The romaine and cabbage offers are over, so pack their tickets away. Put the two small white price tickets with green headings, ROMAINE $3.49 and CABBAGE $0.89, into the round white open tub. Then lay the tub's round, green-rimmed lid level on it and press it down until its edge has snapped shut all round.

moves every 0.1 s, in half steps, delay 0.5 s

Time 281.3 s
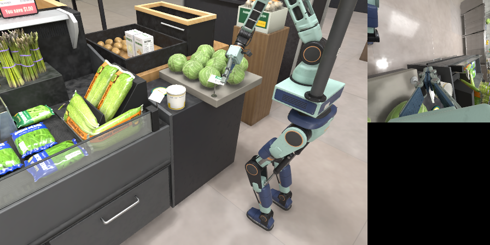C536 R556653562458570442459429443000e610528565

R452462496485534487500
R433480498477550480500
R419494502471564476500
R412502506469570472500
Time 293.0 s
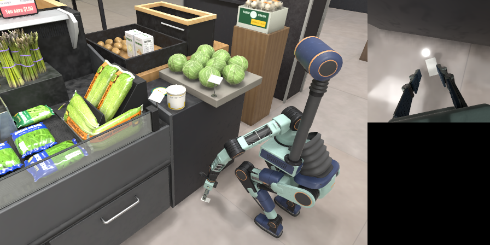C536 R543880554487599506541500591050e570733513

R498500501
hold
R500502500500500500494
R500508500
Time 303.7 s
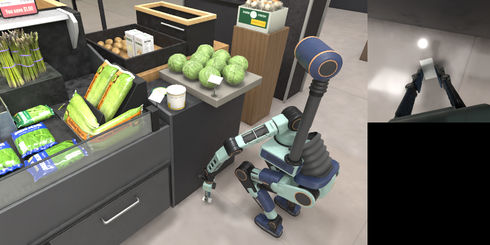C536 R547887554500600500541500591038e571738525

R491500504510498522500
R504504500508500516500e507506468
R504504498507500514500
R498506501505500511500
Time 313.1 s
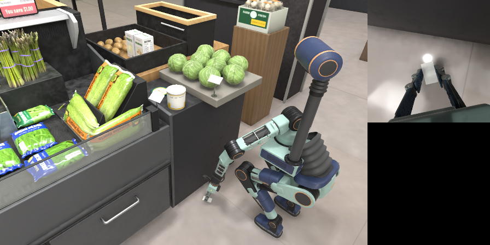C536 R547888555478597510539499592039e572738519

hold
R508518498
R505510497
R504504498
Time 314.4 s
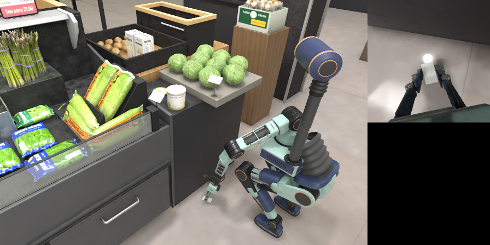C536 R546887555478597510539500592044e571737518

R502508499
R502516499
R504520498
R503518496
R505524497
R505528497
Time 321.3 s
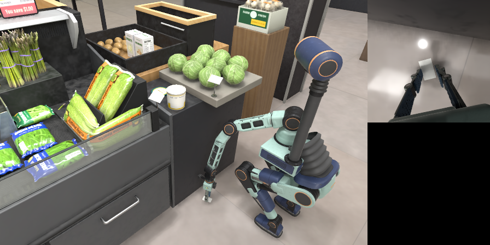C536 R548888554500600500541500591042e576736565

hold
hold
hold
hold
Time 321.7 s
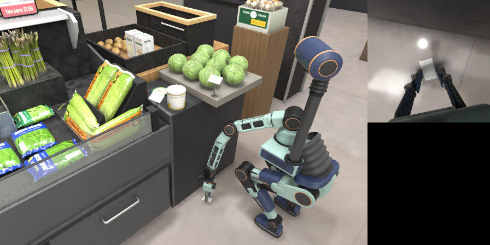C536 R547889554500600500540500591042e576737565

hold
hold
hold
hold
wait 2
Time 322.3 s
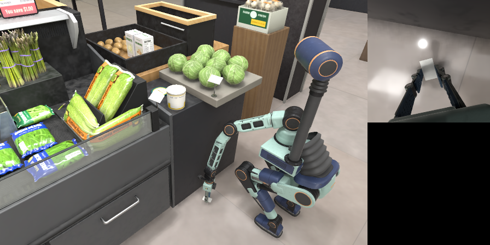C536 R547889554500600500540500591039e576737565

R502502499500500500504
hold
hold
R500502500500500500495
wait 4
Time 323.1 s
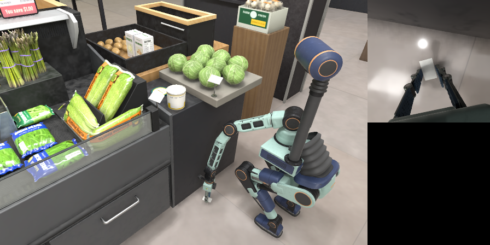C536 R547889554500600500540500591043e576737565

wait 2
R502500499
R502498499
R500496500
R498494501
R500494500
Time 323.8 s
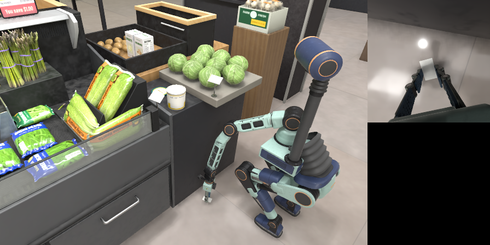C536 R547889554500600500540500591038e576737566

hold
hold
hold
R500492500500496500500
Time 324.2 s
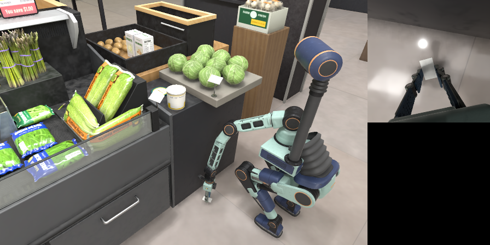C536 R547888554500600500540500591038e575736565

R500482500500490500492
R504482498503466501500
R509490496505438502500
R511496495508420503500
R511500495508412503500
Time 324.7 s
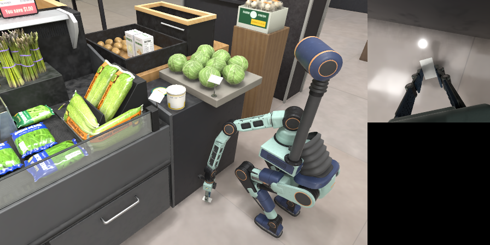C536 R548888554500600500540500592038e575734565

R511502495505418502500
R513502494505422502500
R512500497507422501500
R512502497508416503500
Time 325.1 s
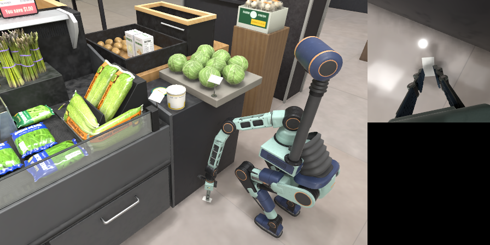C536 R549884553498600503507497600030e571729561

R511502495508418503500
R509502496505434502500
R505500497503458501500
R504500498500480500500
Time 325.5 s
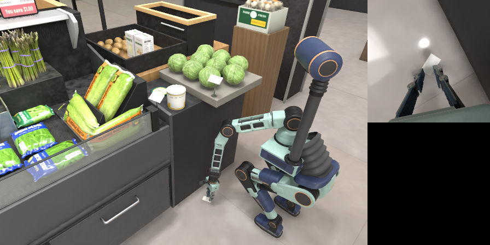C536 R551885552494600505448492585030e569728556

hold
hold
R498508501
R498516501
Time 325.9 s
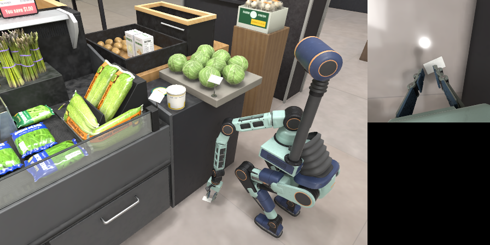C536 R553885552489599505411488544030e570729559

R502518499
R500514500
R498510501
R500506500
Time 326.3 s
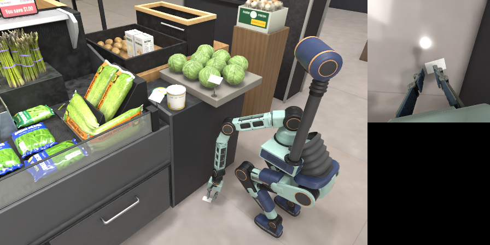C536 R553885552489599504409488540030e570729559

R495506503
R489506505501502502500
R482506508501508502500
R472506511501512502500
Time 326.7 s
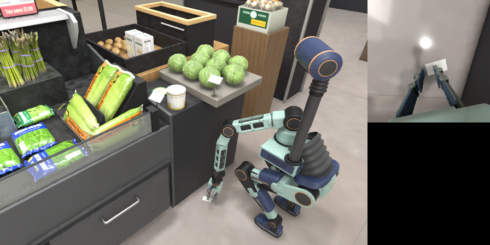C536 R553888551489599504409488540030e571732557

R464506512502516504500
R475506507502516504500
R472506511503516505500
R476506509501516502500
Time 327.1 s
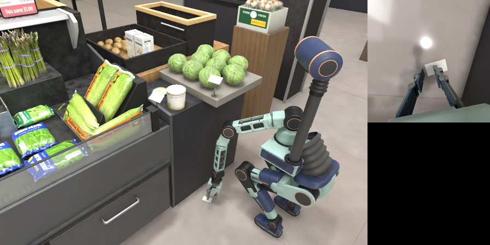C536 R553888552490599504410489541031e570732555

R471506514504516503500
R470506512502518504500
R474506515502518504500
R473506513502516504500
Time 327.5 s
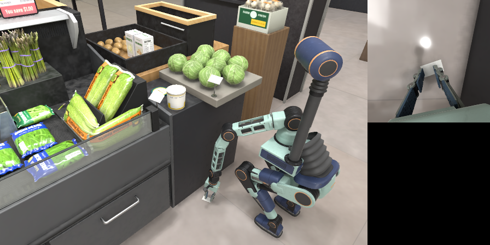C536 R548888554491599505415489551031e569732548

R475506514504516503500
R470506516504516503500
R476506515502516504500
R478506515502516504500
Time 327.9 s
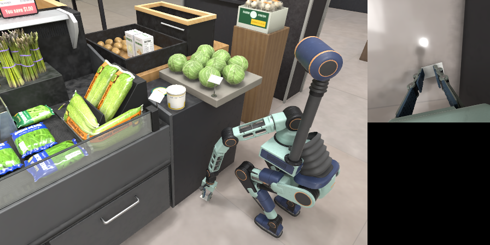C536 R543888556491599506422489562030e569735536

R479506516
R486506513
R489504514
R495506509
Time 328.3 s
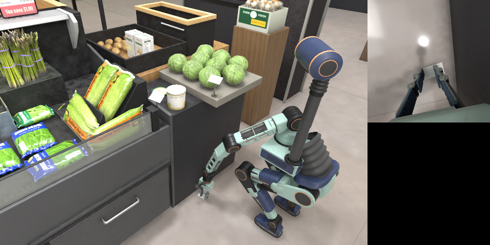C536 R538888559493599508430490570031e571739530

hold
hold
R500506504503502501492
R499506507503502501490
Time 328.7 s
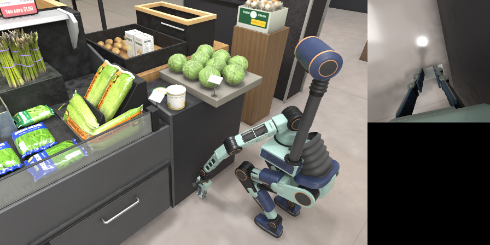C536 R535888562493599508434489574030e572741530

R495506509
R492506515
R493504512
R491504513
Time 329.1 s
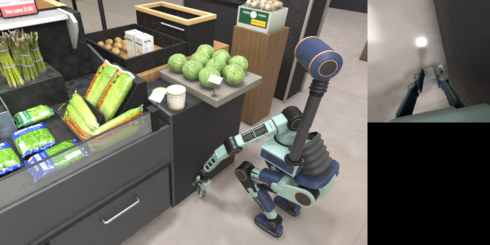C536 R535888562492599508434489574030e572741530

hold
R498504505
R502498504
R503490501
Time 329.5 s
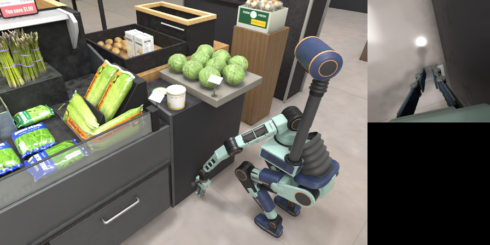C536 R534889563493599509435489575021e573743531

R509478491
R516466482e473444490
R522460476e471436494
R524462476e473440504
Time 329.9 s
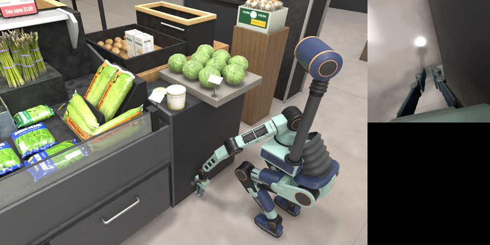C536 R533889564492599509435488575021e573743531

R516478482e485462505
Re497490499
R502500499e502502495
Re501500497
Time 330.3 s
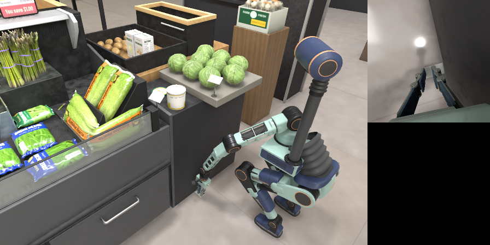C536 R535883562492599509435487575020e568732530

Re499500498
Re499500498
Re501500497
hold
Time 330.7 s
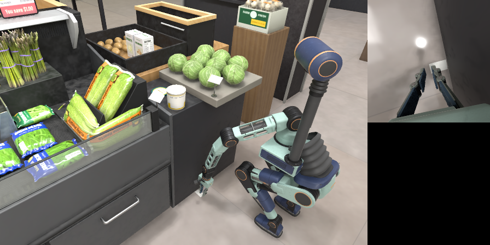C536 R538879559492599510435487575020e566727531

R502500499500500500530
R498496490498500501500
R494492478496500502500
R491486462494500501500e495486485
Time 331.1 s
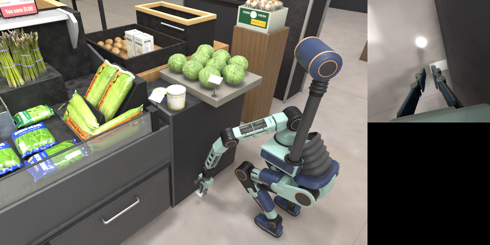C536 R538879559492599509435488575020e566727531

R488482446494500501500
R483474431492498502500
R483470417490498502500
R480468410488500503500
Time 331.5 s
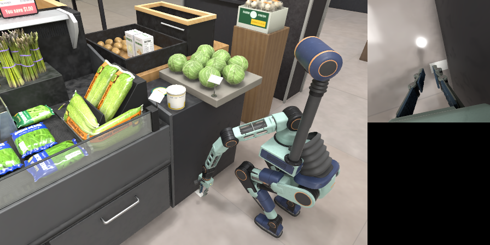C536 R537878557492599509435488575039e565726531

R480468410487500501500
R479468413487500501500
R480468414488500503500
R485474425490498502500
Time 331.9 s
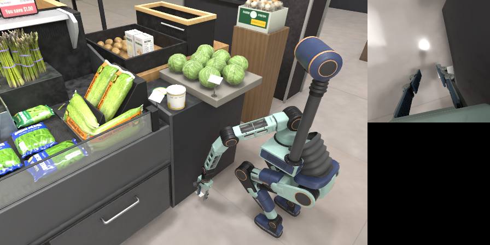C536 R535874544490599503434491575050e564719526

R487478440492498502500
R490484456494500501500
R494490472
R497496488
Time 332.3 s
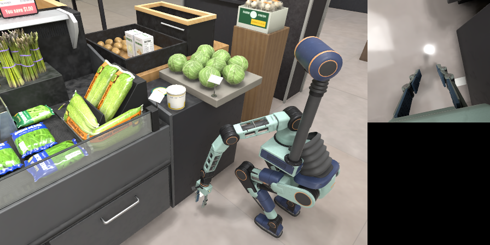C536 R530866524488599494434496575050e563712520

R498498496498500501500
hold
hold
hold
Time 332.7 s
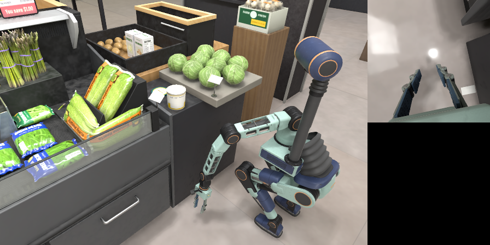C536 R527862512487599489434499575050e563709516

R498496501
R500490500e502492490
R500482500e502484490
R500474500e501476497
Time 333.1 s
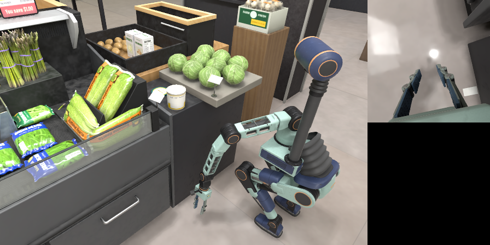C536 R527862511487598489434500575050e563709517

R500468500e500470500
R500462500e500462500
R502456499e500456500
R500450500e498450501
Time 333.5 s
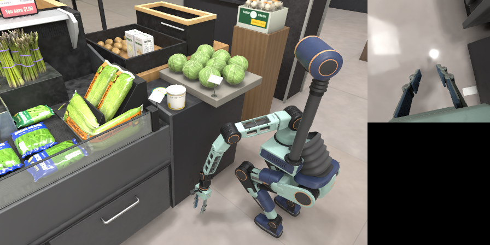C536 R527859511487598488434500575050e563707516

R500452500e498454501
R500456500e500456500
R500458500e501458497
R500458500e501458497
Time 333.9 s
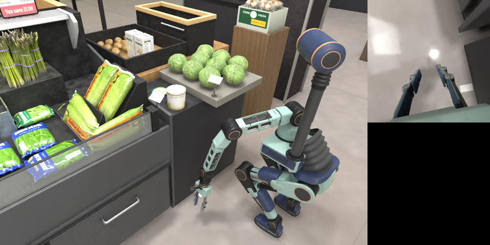C536 R527851511487598488434500575050e563698516

R500458500e500458500
R500458500e500458500
R503462501e500462500
R500460500e500460500
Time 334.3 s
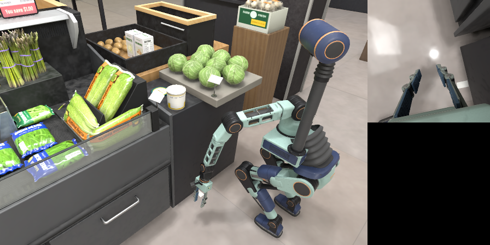C536 R527840511487598488434500575050e563688516

R500460500e500460500
R500460500e501462497
R503460501e501460497
R500456500e500456500
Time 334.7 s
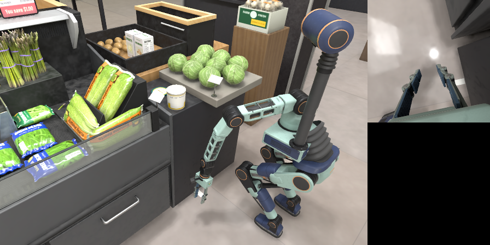C536 R527831511487598488434500575050e563679516

R500456500e500456500
R500458500e500458500
R500460500e500460500
R500458500e500460500
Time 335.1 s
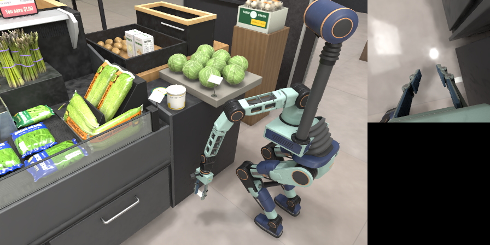C536 R527822512487598488434500575050e563670516

R500456500e500456500
R500458500e500458500
R500460500e500460500
R500462500e501462497
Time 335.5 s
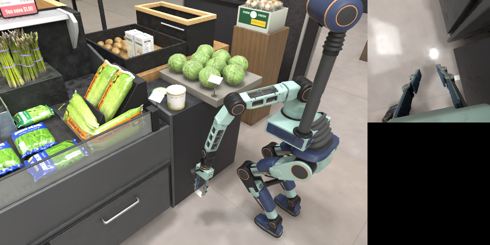C536 R527813511487598488434500575050e563660516

R500458500e500460500
R502458499e500458500
R500458500e500458500
R500462500e501462497
